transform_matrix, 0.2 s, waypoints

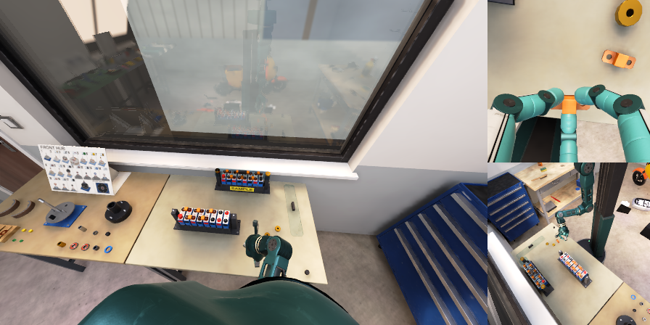R 304 124 922, 5 5 -100, 12 -99 -4, 17, tips 0 -15 152, 14 8 152, -16 10 152. Base. Head 34 46. Camera 96 45 1731, 57 39 -72, 56 -83 0
matrix: 0.992 0.117 0.048 0.304 0.115 -0.992 0.049 0.124 0.054 -0.043 -0.998 0.922; gripper: 0.017; thumb: 0.000 -0.015 0.152; index: 0.014 0.008 0.152; middle: -0.016 0.010 0.152
base: 0.000 0.000 0.000
head: 0.599 0.801

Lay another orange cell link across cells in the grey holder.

matrix: 0.990 0.138 0.038 0.310 0.136 -0.989 0.054 0.176 0.045 -0.049 -0.998 0.948; gripper: 0.002; thumb: 0.000 -0.009 0.149; index: 0.005 0.003 0.147; middle: -0.007 0.004 0.147
